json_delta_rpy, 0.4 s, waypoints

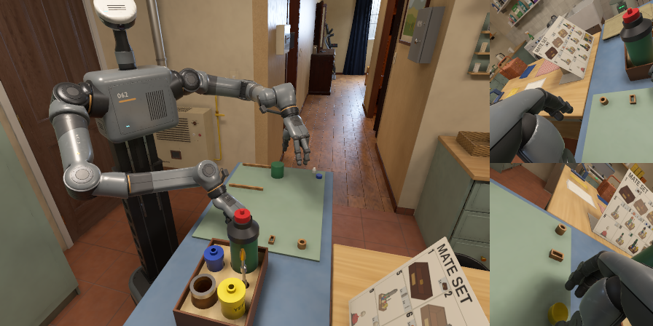R 562 59 54, 1 0 -100, 98 18 1, 44, tips 17 17 123, 26 77 125, 6 77 124, -13 40 67. L 580 323 244, 0 0 -100, -94 34 0, 96, tips 17 13 122, 29 -106 124, 6 -107 124, -13 -41 66. Base. Camera 1106 -380 663, -66 59 -46, 68 73 -4

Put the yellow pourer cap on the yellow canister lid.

{"right": {"position": {"x": -0.1, "y": -0.7, "z": -26.1}, "rotation": {"roll": 0.3, "pitch": -1.5, "yaw": 0.2}, "grip": 0.37, "thumb": {"thumb_x": 0.0, "thumb_y": 5.0, "thumb_z": 0.0}, "index": {"index_x": -1.0, "index_y": -6.0, "index_z": -1.0}, "middle": {"middle_x": 0.0, "middle_y": -4.0, "middle_z": 0.0}, "ring": {"ring_x": 0.0, "ring_y": 0.0, "ring_z": 0.7}}, "left": {"position": {"x": -0.1, "y": -0.2, "z": -0.3}, "thumb": {"thumb_x": -0.6, "thumb_y": -0.3, "thumb_z": 0.2}, "index": {"index_x": -0.1, "index_y": -0.1, "index_z": 0.3}, "middle": {"middle_x": 0.0, "middle_y": -0.2, "middle_z": 0.0}, "ring": {"ring_x": -0.2, "ring_y": 0.0, "ring_z": -0.5}}}
